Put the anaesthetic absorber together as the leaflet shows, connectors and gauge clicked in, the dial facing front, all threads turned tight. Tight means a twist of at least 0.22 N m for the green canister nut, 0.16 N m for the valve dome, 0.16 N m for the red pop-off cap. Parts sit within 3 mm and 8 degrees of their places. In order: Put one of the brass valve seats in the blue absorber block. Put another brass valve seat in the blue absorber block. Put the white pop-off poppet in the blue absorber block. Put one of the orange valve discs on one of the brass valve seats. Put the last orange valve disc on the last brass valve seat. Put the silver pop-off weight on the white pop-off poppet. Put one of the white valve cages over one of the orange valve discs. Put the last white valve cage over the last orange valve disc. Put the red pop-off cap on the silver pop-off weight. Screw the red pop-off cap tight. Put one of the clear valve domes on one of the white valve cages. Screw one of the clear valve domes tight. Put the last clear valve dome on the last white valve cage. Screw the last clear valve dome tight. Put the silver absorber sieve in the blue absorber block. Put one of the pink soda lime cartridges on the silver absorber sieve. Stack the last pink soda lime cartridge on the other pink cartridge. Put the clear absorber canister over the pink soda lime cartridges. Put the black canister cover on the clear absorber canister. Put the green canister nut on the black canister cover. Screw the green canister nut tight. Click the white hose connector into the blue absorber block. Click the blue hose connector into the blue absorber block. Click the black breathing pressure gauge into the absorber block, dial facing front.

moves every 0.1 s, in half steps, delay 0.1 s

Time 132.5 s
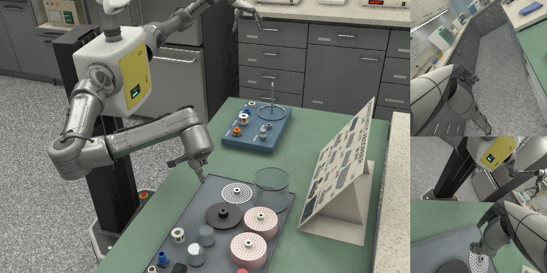C535 R480710492515599507476497597025t514522634i517579636m507547580r489543571e395661467 L541674719500600500400499496104t509510633i525388635m507387635r489387631e461673767

R456500397498504501500
R457502399
R458506407499502503500
R462512416498502501500
R471528438
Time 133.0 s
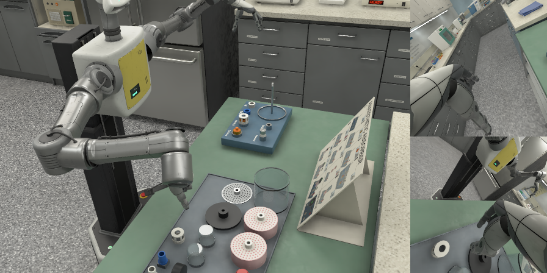C535 R469711465515599507479497598025t514522634i517579636m507547580r489543571e390659467 L541674719500600500400499496104t509510633i525388635m507387635r489387631e461673767

R482544462
R491546484
R497538497
R497520499e506502499
Re504498500
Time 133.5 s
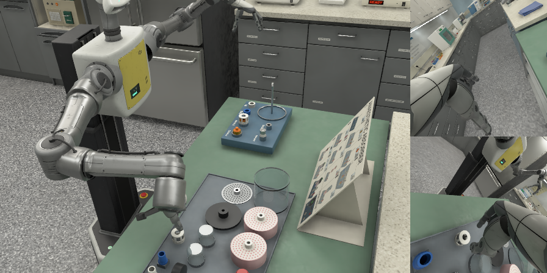C535 R465721458514599506479497598025t514522634i517579636m507547580r489543571e390663467 L541674718499600500400499496104t509510633i525388635m507387635r489387631e461673767

hold
hold
hold
hold
R499498503
R500498504
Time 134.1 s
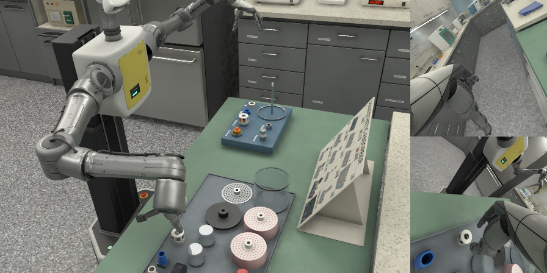C535 R465722458514599506479498598025t514522634i517579636m507547580r489543571e390663467 L541674719499600500400499496104t509510633i525388635m507387635r489387631e461673767

hold
hold
hold
R494516501
R492534501
R492538501501500502500
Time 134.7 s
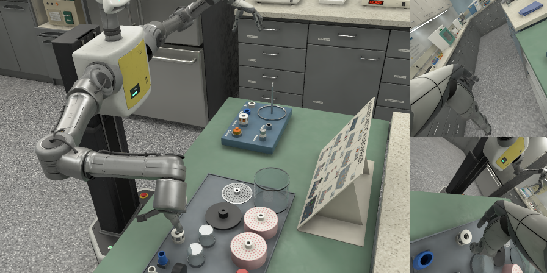C535 R465724458515599506479498598025t514522634i517579636m507547580r489543571e390664467 L541674719499600500400499496104t509510633i525388635m507387635r489387631e461673767

R494532501
R496526500
R496520502
R496510502
R496502502
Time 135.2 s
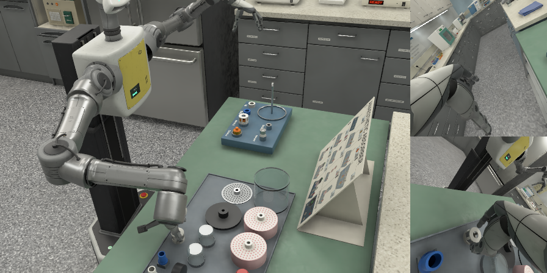C535 R464732458514599506479497598025t514522634i517579636m507547580r489543571e390667468 L541674719499600500400499496104t509510633i525388635m507387635r489387631e461673767

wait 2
Rt500502500i499498500
Rt501505500i500495500
Ri500495500
Rt501504500i500494500
Rt500502499i500497499
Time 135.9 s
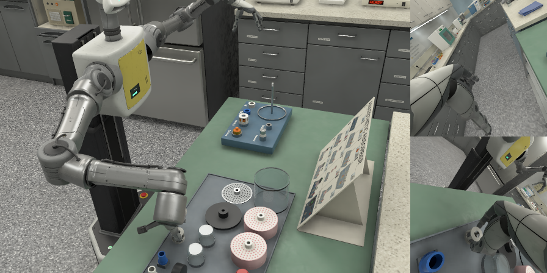C535 R464732458514599506479497598020t514525634i516576636m507547580r489543571e390667468 L541674719499600500400499496104t509510633i525388635m507387635r489387631e461673767

Rt500506499i500493498m500500498r500500498
Rt501511497i502490497m500500496r500500497
Rt501512498i502490498r500500497
R498494501t500512498i501490498m500500496r500500497
R500466504t500511498m500500497r500500497
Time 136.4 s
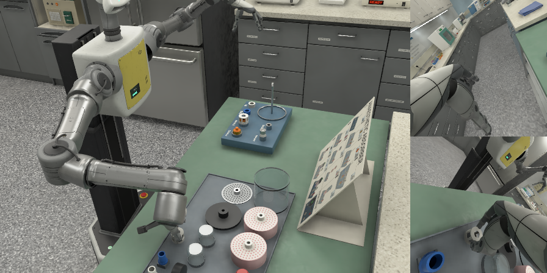C535 R464732458514599506479497598018t515526634i517574635m507547577r489543568e390667468 L541674719499600500400499496104t509510633i525388635m507387635r489387631e461673767

R502436510t500510498m500500497r500500497
R510420528t500510498m500500497r500500497
R519416550t500511498i501489498m500500497r500501497e500462500 Le504498498
R528426571t500510498m500500497r500501497
R534444585t500511498m500500497r500501497
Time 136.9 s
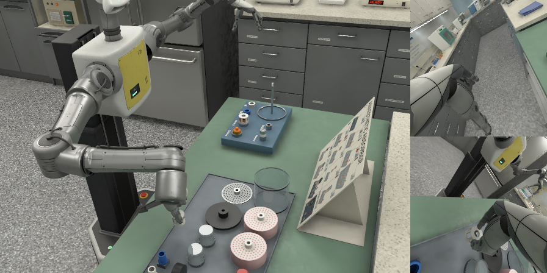C535 R467714466514599505479498598015t515528634i516572635m507547572r489544563e389658468 L541674719500600500400499496104t509510633i525388635m507387635r489387631e461673767

R539464596t500510498m500501497r500501498
R541478600t500511498
R541488602t500510497r500502499
R542494604t500510497m500501499e541518500
R542498604t500510497e546516500
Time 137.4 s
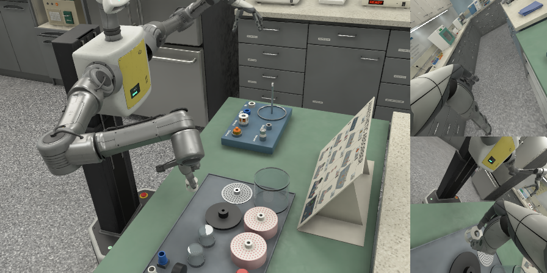C535 R479707493513599505479498598015t515529634i516572635m507548568r489546561e397660467 L541674719499600500400499496104t509510633i525388635m507387635r489387631e461673767

R542498604t500510498
R542498604t500510498
R541498602t500510498
R542500604t499510498
R542500604t499510498
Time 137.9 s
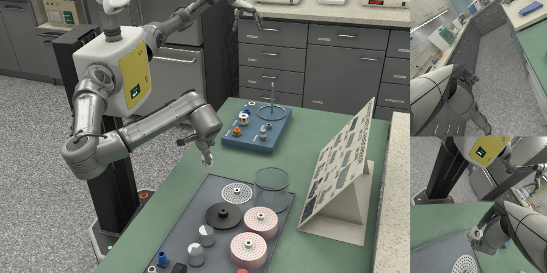C535 R491707520513599505479498598016t515529634i516572635m507549568r489547560e413667469 L541674719499600500400499496104t509510633i525388635m507387635r489387631e461674767

R542500604t499510498
R541500602t499510497e579520527
R542500604t499510497
R540500605t499511497i502489497
R540500603502502499500t499511498
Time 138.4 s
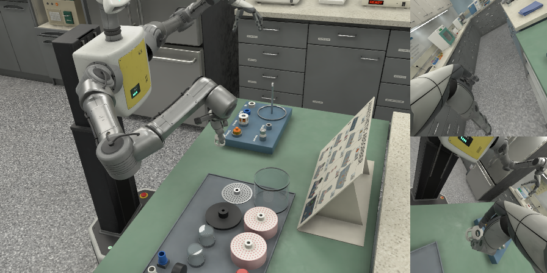C535 R503707549513599505479498598015t515529633i516572635m507549568r489547560e436673477 L541674719499600500400499496104t509510633i525388635m507387635r489387631e461674767

R541502602t499511498
R539504596t499511498
R536506589t499512497e570512553
R530510576t499512497e556510545
R524516561t499512497e543516540
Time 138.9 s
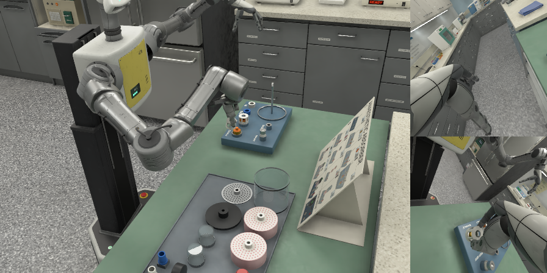C535 R514708575512599505480498598016t515528634i517571635m507549568r489547560e456676491 L541674719499600500400499496104t509510633i525388635m507387635r489387631e461674767

R515522539t499512497e524520527
R507524521t499512497e511518515
R501516508t499510498i501491498e502514506
Rt499507499i501495499e501506502
R497500499t498506499i500496500m500500502r500499502
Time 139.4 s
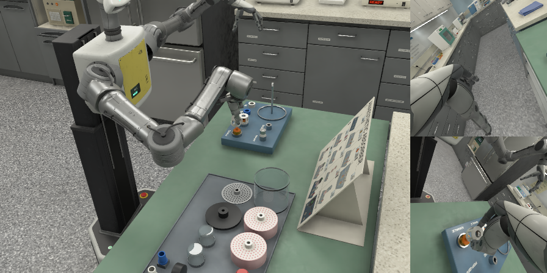C535 R518713582513599505480497598016t515528634i517571635m507549568r489547560e459679495 L541674719499600500400499496104t509510633i525388635m507387635r489387631e461674767

Rt498507499m500499503
R497500499502500499500t498507498m500499503r500499503
Rt498506499i501494499m500499502
R499500498492500508500t498506498m500500502
R501502502475500522500t498505499
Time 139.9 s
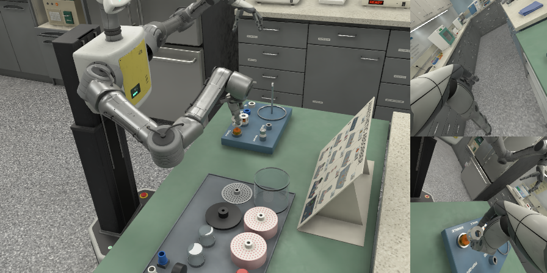C535 R518714582513599505480497598016t515528634i516573636m507547571r489545563e460679495 L541674719499600500400499496104t509510633i525388635m507387635r489387631e461674767

R502504504473500523500t498507498
R501506502486500513500t498508498i501493498
R497508499t498507498i501494498m500500499r500500499
R497508497t498506499
R497508497499500498500t498506499i500495499r500499500
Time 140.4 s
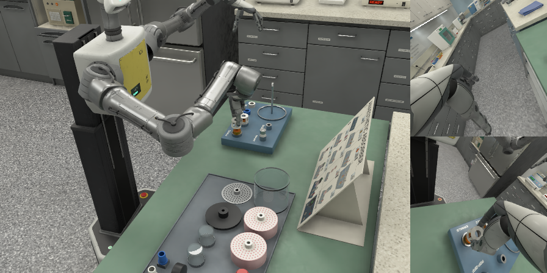C535 R518716582500600492480508598016t515528634i517572635m507548572r489545563e466675501 L541674719499600500400499496104t509510633i525388635m507387635r489387631e461673767

R497508499t498506499m500500501r500500501
R498508501t498507499
R497508499t498506499
R497508499t498506499
R497508499t498506499
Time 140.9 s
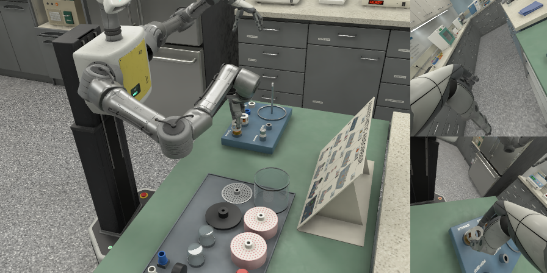C535 R518718582500600491480509598016t515528634i516572635m507547572r489545564e466677501 L541674719499600500400499496104t509510633i525388635m507387635r489387631e461674767

R497510499t498506499
R497512497t498506499i501494499
R497510499t498506498i501495499
R497508499t498506498
R497506499t498506498
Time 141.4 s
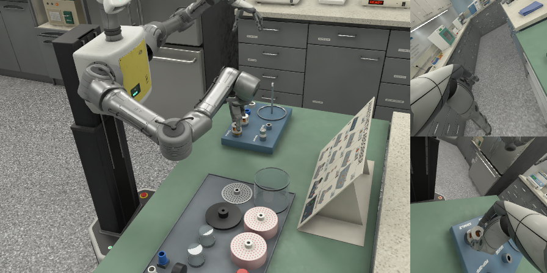C535 R518721582500600491480509598015t515528634i517572635m507547572r489545564e466678501 L541674719499600500400499496104t509510633i525388635m507387635r489387631e461674767

Rt498506499
Rt498506499
Rt498506499i501494499
Rt498506499m500500499
Rt498507499r500500499
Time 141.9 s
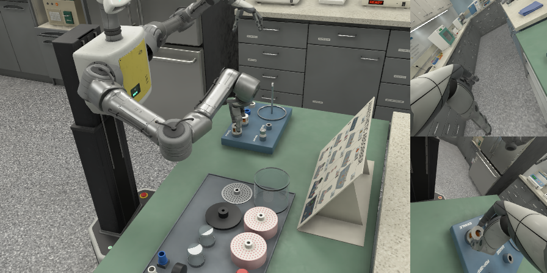C535 R518722582500600491480509598015t515528634i517572635m507547572r489545564e465679501 L541674719499600500400499496104t509510633i525388635m507387635r489387631e461674767

Rt498507499
R497498497t498508498m500500499
Rt498508498r500500499
R497498497t498508498i500494499
Rt498508498i500493498m500501499
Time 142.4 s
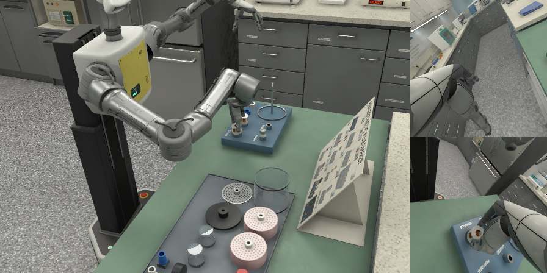C535 R518722582500600491480509598015t515529634i517572635m507548571r489545563e465679501 L541674719499600500400499496104t509510633i525388635m507387635r489387631e461674767

Rt498508498r500501499
Rt499506499i501494499
Rt499502500i500499500m500499500r499500500
Rt500499500i500501500m500499501r500499501
Ri500501500
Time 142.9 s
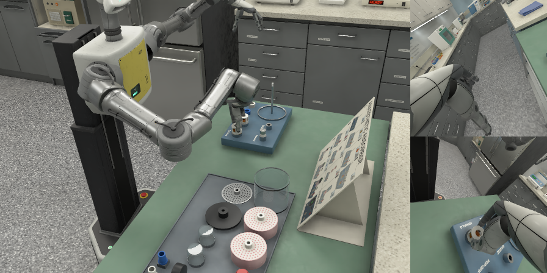C535 R518722582500600491480509598016t515528634i517572636m507548570r489546562e465679501 L541674719499600500400499496104t509510633i525388635m507387635r489387631e461674767

Rt500499500i500501500
Ri500501500
Rt499497500i500503500
Rt499495500i500507500m500500503r500499502
Ri500506500m500499506r500499505
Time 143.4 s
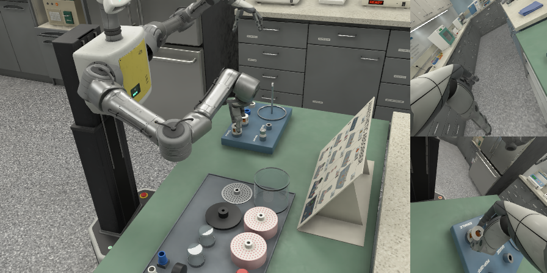C535 R518722582500600491480509598020t514526634i517575635m507547571r489545563e465679501 L541674719499600500400499496104t509510633i525388635m507387635r489387631e461674767

Ri500503500m499500506r500499506
Rm499500506r500499506
hold
hold
R497498499500498500500m500500501r500500501
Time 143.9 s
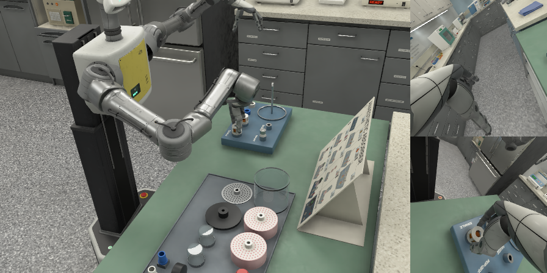C535 R518722582500600491480509598026t514522634i517580636m506547579r489543570e465679501 L541674719499600500400499496104t509510633i525388635m507387635r489387631e461674767

R497498499500496500500m500500501
R497498499500500500500
R497496499
R495480498
R497460497
